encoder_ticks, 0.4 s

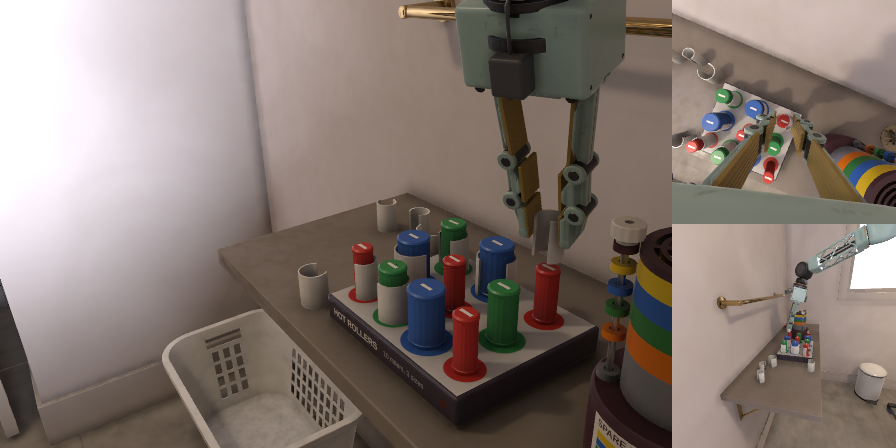R joints 20 65 44 11 59 -40, 1115 -348 168, 25 8 -97, 26 -97 -1, 32. Torso joints 153. Camera 635 -748 439, 44 80 -41, 86 -51 -7
2281,2793,2550,2170,2715,1592,32,153

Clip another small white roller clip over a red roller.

2281,2795,2549,2162,2714,1596,0,153
